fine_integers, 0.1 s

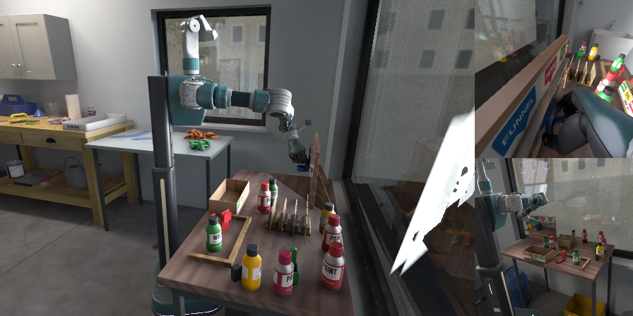R 590 -135 138, 47 -22 -86, -38 -92 3, 21, tips 15 21 124, 15 71 125, 6 44 63, -10 42 56, -22 42 51. Base. Camera 86 -1282 560, 14 94 -31, 99 -14 2
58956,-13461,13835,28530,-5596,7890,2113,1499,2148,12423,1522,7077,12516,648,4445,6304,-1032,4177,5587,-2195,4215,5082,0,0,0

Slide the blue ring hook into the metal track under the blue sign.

60169,-10841,13820,28553,-5575,7919,595,1614,3726,12107,1702,5573,12145,649,4447,6296,-1055,4200,5575,-2153,4215,5065,-4,-14,1
